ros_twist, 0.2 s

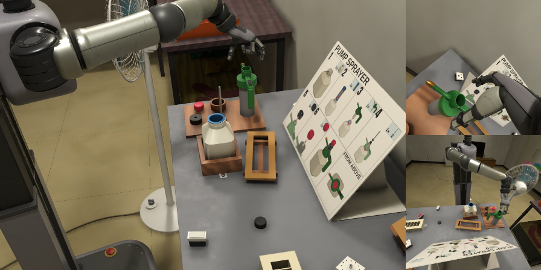R 636 62 218, 0 0 -100, 90 -43 0, 81, tips 12 -10 103, 20 86 105, 5 88 105, -8 34 55. Base. Camera 131 -1023 796, 24 77 -59, 93 -35 -8

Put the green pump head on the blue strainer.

twist: {linear: {x: 0.005, y: -0.007, z: -0.101}, angular: {x: 0.00, y: 0.00, z: -0.04}}
gripper: {position: 0.079}
thumb: {thumb_x: 0.000, thumb_y: 0.000, thumb_z: 0.000}
index: {index_x: 0.000, index_y: 0.000, index_z: 0.000}
middle: {middle_x: 0.000, middle_y: 0.000, middle_z: 0.000}
ring: {ring_x: 0.000, ring_y: 0.000, ring_z: 0.000}
cmd_vel: {linear: {x: 0.000, y: 0.000}, angular: {z: 0.00}}
